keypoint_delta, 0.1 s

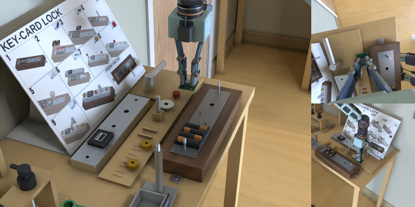R 72 594 992, 0 100 1, 94 0 -34, 15. Base. Camera 668, -2 56 83, 100 3 0

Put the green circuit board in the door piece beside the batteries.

R508488448508500498497500500 B500500500
